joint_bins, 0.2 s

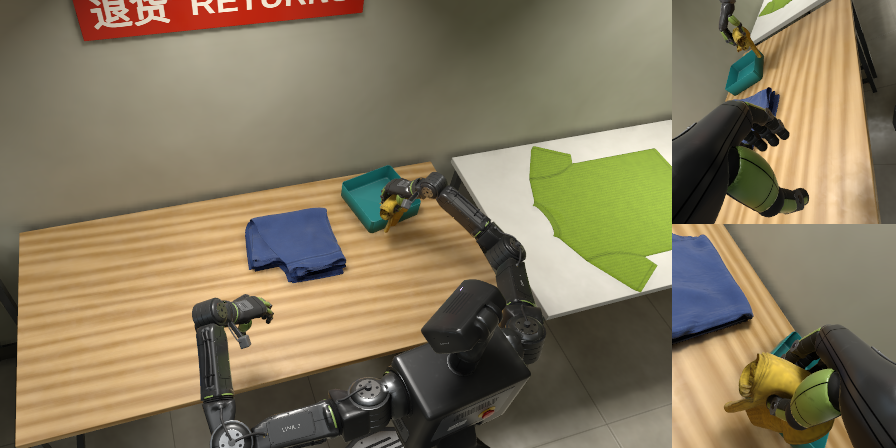R joints 76 33 -57 68 65 -66 6, 676 -198 209, 9 3 -100, 92 38 9, 21, tips 15 29 124, 21 65 126, 4 65 125, -13 60 122, -27 61 109. L joints 70 87 -54 100 126 -82 -54, 384 375 262, 3 -8 -100, -34 93 -9, 59, tips 15 -10 125, 21 -84 125, 4 -84 125, -13 -85 121, -28 -87 110. Torso joints 407. Base. Camera -394 615 1673, 56 -32 -77, -42 -91 8

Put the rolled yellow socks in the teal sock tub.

124 139 130 142 126 126 136 48 128 128 128 128 128 128 128 128 128 128 128 128 128 128 128 128 128 128 128 128 128 128 158 128 128 128 128 128 128 128 128 128 128 128 128 128 128 128 128 132 126 133
